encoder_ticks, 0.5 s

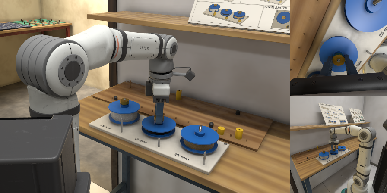R joints 40 -4 104 0 80 55, 355 -244 56, 0 0 -100, -100 8 0, 31. Torso joints 121. Base. Camera -397 -123 438, 92 -9 -38, -9 -100 3
2499,2004,3227,2047,2959,2677,31,121,0,0,2048

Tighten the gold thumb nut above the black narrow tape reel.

2499,2007,3224,2047,2964,3196,19,121,0,0,2048
